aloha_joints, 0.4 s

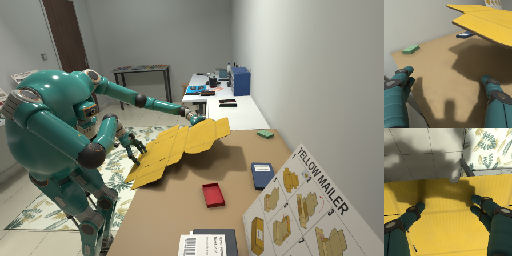R joints 69 30 -76 125 29 -100 10, 371 -6 793, 47 6 -88, -3 100 5, 88, tips 0 -54 146, 12 52 147, -12 51 147. L joints 56 42 -35 54 128 -29 1, 728 211 830, 71 -63 -31, -69 -70 -16, 126, tips 0 74 145, 12 -73 146, -12 -73 146. Torso joints 449. Base. Camera 767 -960 1357, -11 91 -39, 99 9 -7
[0.982, 0.733, -0.605, 0.950, 2.226, -0.506, 0.024, 1.00, 0.000, 0.074, 0.145, 0.012, -0.073, 0.146, -0.012, -0.073, 0.146, 1.210, 0.526, -1.326, 2.190, 0.507, -1.750, 0.181, 0.70, 0.000, -0.054, 0.146, 0.012, 0.052, 0.147, -0.012, 0.051, 0.147, 0.449, 0.000, 0.000, 0.000]

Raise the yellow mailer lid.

[0.997, 0.714, -0.660, 1.001, 2.176, -0.427, 0.102, 1.00, 0.000, 0.074, 0.145, 0.012, -0.073, 0.147, -0.012, -0.073, 0.146, 1.241, 0.536, -1.288, 2.219, 0.535, -1.781, 0.177, 0.70, 0.000, -0.054, 0.146, 0.012, 0.052, 0.147, -0.012, 0.052, 0.147, 0.449, 0.000, 0.000, 0.000]
